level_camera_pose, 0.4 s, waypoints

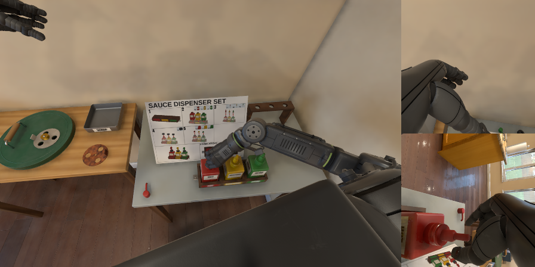R 41 581 277, -39 85 34, -64 1 -77, 25, tips 12 14 104, 12 65 105, 5 38 59, -8 33 52, -18 34 46. L -308 157 357, 73 58 35, 44 -2 -90, 81, tips 13 10 103, 18 -89 104, 3 -89 105, -11 -90 102, -24 -88 86. Base. Head -20 56. Camera 768, 0 83 56, 100 0 0
R510645319461585534436501423025t500500500i500500500m500500500r500500500l500500500 L423539339573558535544498410081t500500500i500500500m500500500r500500500l500500500 B500500500 E500500

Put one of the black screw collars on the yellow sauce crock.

R510636319461585534436501423025t500499500m500499504r500500502l500500501
